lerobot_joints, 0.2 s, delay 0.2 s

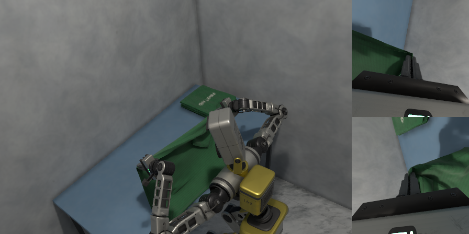R joints 136 89 -82 140 -92 89 -39, 356 -309 249, 83 0 -55, -55 0 -83, 3. L joints 136 80 -77 127 -94 89 -43, 382 314 325, 88 -1 -47, 47 0 88, 3. Torso joints 229. Base. Camera -506 918 1404, 56 -56 -61, -77 -63 -13
{"right_j1.pos": 135.6, "right_j2.pos": 88.6, "right_j3.pos": -81.8, "right_j4.pos": 139.5, "right_j5.pos": -92.4, "right_j6.pos": 88.6, "right_j7.pos": -38.8, "right_grip.pos": 3, "left_j1.pos": 135.8, "left_j2.pos": 80.0, "left_j3.pos": -76.6, "left_j4.pos": 127.1, "left_j5.pos": -93.7, "left_j6.pos": 89.2, "left_j7.pos": -43.1, "left_grip.pos": 3, "t1.pos": 229.4, "forward.pos": 0.0, "left.pos": 0.0, "turn_left.pos": 0.0}

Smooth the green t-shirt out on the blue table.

{"right_j1.pos": 130.6, "right_j2.pos": 86.8, "right_j3.pos": -85.2, "right_j4.pos": 137.5, "right_j5.pos": -95.9, "right_j6.pos": 86.0, "right_j7.pos": -39.2, "right_grip.pos": 1, "left_j1.pos": 129.9, "left_j2.pos": 79.2, "left_j3.pos": -80.1, "left_j4.pos": 126.3, "left_j5.pos": -98.5, "left_j6.pos": 84.4, "left_j7.pos": -43.2, "left_grip.pos": 0, "t1.pos": 229.5, "forward.pos": -0.2, "left.pos": 0.0, "turn_left.pos": 0.0}
